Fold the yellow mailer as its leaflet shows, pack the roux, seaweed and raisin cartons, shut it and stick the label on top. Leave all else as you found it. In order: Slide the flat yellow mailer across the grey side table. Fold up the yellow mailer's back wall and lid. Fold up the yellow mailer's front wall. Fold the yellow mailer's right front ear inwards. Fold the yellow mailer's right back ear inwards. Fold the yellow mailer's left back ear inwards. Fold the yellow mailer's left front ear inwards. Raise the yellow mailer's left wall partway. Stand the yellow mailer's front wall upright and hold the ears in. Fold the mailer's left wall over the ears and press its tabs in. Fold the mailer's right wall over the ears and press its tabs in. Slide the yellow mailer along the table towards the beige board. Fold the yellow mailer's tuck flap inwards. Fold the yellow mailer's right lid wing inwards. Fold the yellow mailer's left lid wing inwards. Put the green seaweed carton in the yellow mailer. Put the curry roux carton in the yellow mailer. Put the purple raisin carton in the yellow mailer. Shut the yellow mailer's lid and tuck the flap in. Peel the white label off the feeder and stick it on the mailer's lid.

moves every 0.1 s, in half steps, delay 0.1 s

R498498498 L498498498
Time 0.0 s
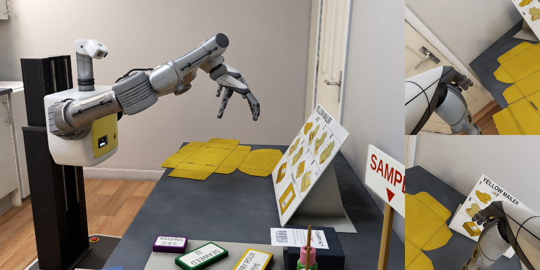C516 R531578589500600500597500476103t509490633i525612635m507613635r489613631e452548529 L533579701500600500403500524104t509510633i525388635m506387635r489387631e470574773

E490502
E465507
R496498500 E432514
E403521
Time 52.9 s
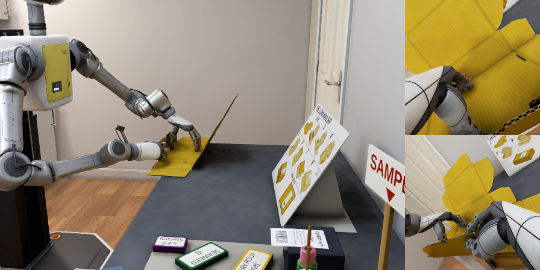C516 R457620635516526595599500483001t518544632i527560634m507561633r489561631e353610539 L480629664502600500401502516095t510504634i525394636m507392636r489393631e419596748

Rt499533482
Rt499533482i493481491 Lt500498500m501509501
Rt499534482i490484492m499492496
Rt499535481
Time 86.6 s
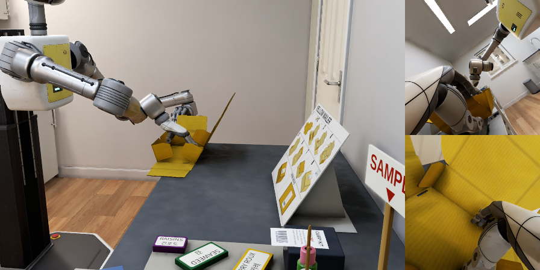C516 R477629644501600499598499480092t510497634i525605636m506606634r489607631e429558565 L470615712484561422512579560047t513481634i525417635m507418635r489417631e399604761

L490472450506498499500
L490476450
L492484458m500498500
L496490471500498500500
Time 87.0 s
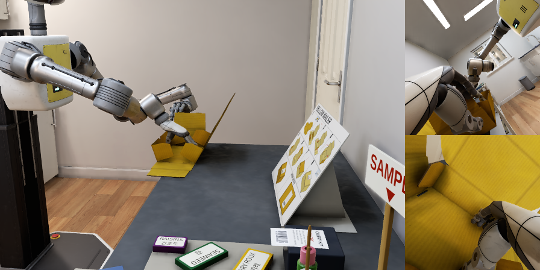C516 R477629644501600499598499480092t510497634i525605636m506607634r489607631e429558565 L468610702485564425512577563047t513481634i525417635m506417635r489417631e397606759

L499500498
L504508523m501499500
L505514540
L506518548500498500500m501500500
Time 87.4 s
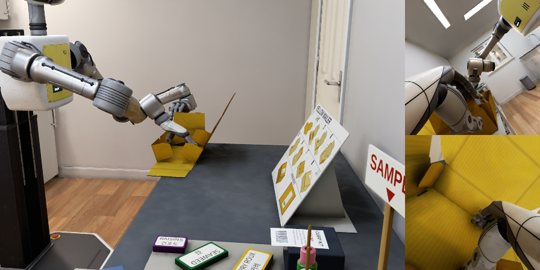C516 R477629644501600499598499480092t510497634i525605636m506606634r489607631e429558565 L469611703486564424512577563048t513481634i525417635m506416635r489417631e397606760

L508524547m500501500
L507530545502496499500
L506534541502496499500
L504538538500496500500
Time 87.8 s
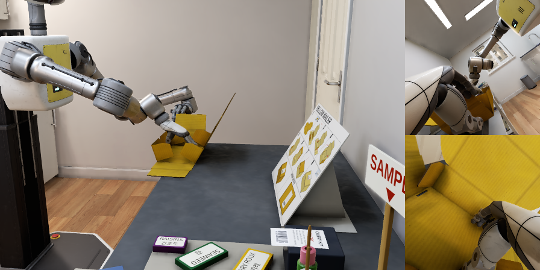C516 R477629644501600499598499480092t510497634i525605636m506606634r489607631e429558565 L471617714488564424510577563048t513481634i525417635m507417635r489417631e397604763

L504542533500496500500
L504540529502496499500e510484513
L502524519
hold
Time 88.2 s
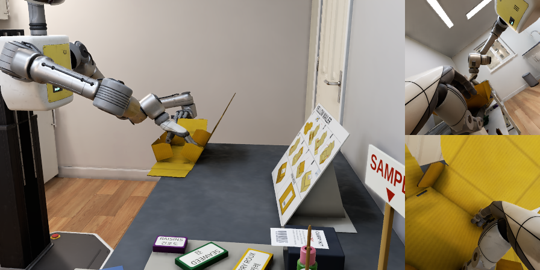C516 R477629644501600499598499480092t510497634i525605636m506606634r489607631e429558565 L472625720490563423509577563048t513481634i525417635m507417635r489417631e398603764

hold
hold
R495462498 L472500502496486500500
R494416496501498502500m500500501e508450483 L445500505491470500500
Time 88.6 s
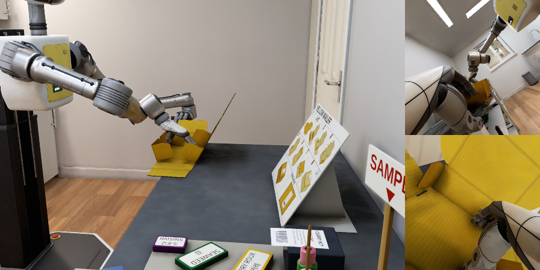C516 R477629643501600499598499480092t510497634i525605636m507606635r489607631e429556564 L472626721491564423508577563048t513481634i525417635m507417635r489417631e394604766

R493396494504496500500t500499500e505438473 L431494507489466500500
R493408490511498500500t500501500m500498500r500498500e497450464 L436488505491468504500m500501500
R498436481521500497500i500501500m500499500r500497500 L459478501500476509500
R500462476529500496500t500510501i500496501m500497500r500495500 L481468498507484515500t500499500i500501500r500501500
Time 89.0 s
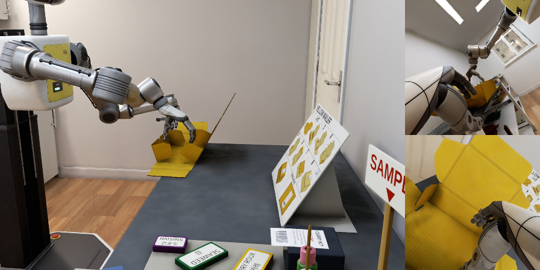C516 R476611643501600503598500482092t510497634i525605636m507606635r489607631e429547559 L460625723507559420494580559048t513481634i525417635m507417635r489417631e374611768

R498478472535500495500t500501500i500500499r500499500 L500460496514494522500t500496500i500502500
R498484472539500493500t500502499i500498499m500495500r500497500 L511452495521500526500t501491499i499505500m500502500r500502500
R497486473538500492500t500501499i500499499m500495500r500496500e446528430 L516446493524502529500t500499500i500501500m500501500r500501500
R497488473538500492500i500495500m500495500r500495500 L518446492526502528500t500494499i500504499m500503500r500502500
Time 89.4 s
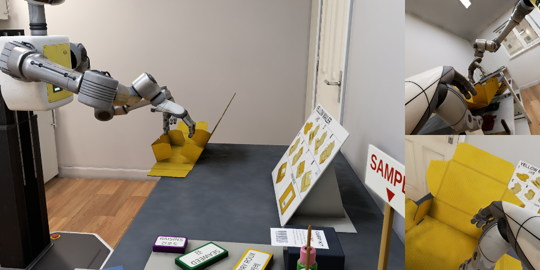C516 R476604638506595531598500482085t511501634i525604635m507601635r489602631e418551541 L460616722500570429476569568040t514475634i525420635m507419635r489418632e372604777

R498490472541500493500t501504500i500494500m500496500r500495500 L516448493525500526500t499503500i500499500m500501500r500501500
R498490472541498493500t501505500i500495500m500495500r500495500 L516450491523500527500t500502500i500501500r500502500
R497492475540498491500i500495500 L511456482521496526500i500499500m500501500r500501500
R501496478539498489500t500510500i500495500r500496500 L507464473517488523500t500500501i500501500r500502500
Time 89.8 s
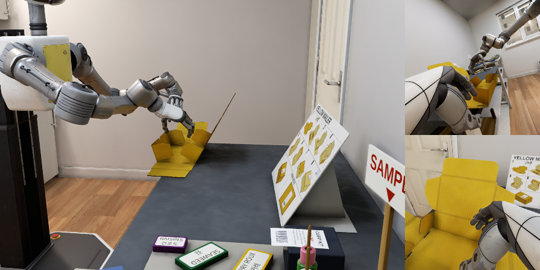C516 R477601634510582557599499483074t511506634i525597635m507595635r489596631e404560529 L463606721484580443464549579040t514477634i525421635m507420635r489420632e382593784

R505502482535494486500t501523498i499487500m500493499 L499472459515478519500t500497500i500502500r500501500e506474519
R507504486535492484500t500502500i500498500m500497500r500497500 L492478449514472516500t501489498i500506499m500502499r500501500
R507506486536492482500t499499500i500498500m500499500 L487484442510470513500t500499500i500499500m500500501r500501500
R509506485536492482500t499491501i501501500m500499501r500497500 L486488440510468513500t500494499i500503500m500502500
